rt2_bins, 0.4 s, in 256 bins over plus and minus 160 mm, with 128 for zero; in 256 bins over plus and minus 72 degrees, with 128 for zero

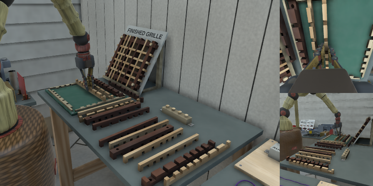R 375 566 899, 8 2 -100, -93 -37 -8, 11. Base. Camera 277 -703 1386, 28 88 -39, 96 -29 2

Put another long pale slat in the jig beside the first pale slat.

0 126 128 125 129 130 126 255 128 128 128
